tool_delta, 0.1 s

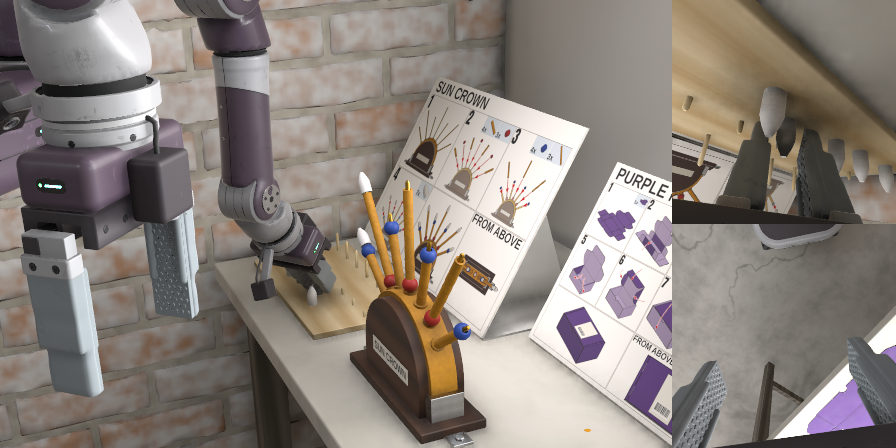R -138 243 503, 0 100 0, 38 0 92, 94. L -54 526 1235, 34 77 55, -85 -1 53, 24. Base. Camera 1317, -2 34 94, 100 5 0

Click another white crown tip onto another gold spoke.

R500500500 L500500503 B500500500
